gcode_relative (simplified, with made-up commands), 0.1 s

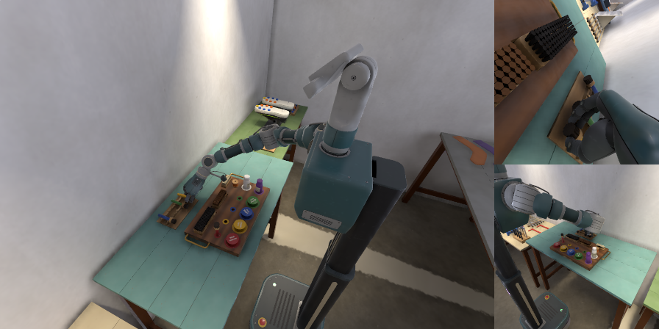R 632 -88 834, 37 0 -93, 2 100 1, 18, tips 15 29 124, 24 62 125, 6 63 125, -10 40 60, -21 40 54. Base. Camera 84 564 1754, 28 -71 -64, -92 -39 3

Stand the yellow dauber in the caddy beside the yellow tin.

G91 G1 X-2.2 Y0.8 Z11.5 A0.5 B2.0 C-0.3 S3.6
M100 (little) -0.2 0.6 -1.1
